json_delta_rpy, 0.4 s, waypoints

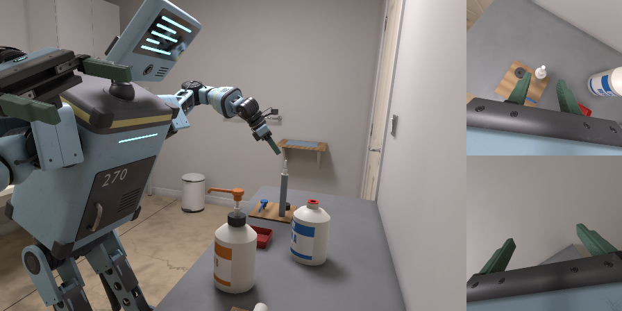R 438 -449 1315, 99 0 -12, -5 -92 -39, 110. L 426 528 1077, 57 22 -79, 36 -93 0, 46. Base. Camera 753 -753 1329, -37 91 -21, 92 38 4

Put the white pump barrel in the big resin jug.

{"right": {"position": {"x": 0.3, "y": 0.0, "z": 0.0}}, "left": {"position": {"x": 36.1, "y": 16.5, "z": -81.6}, "rotation": {"roll": 0.6, "pitch": -2.9, "yaw": 0.7}, "grip": 0.43}, "base": {"forward": 0.0, "left": 0.1, "turn_left": 0.0}}
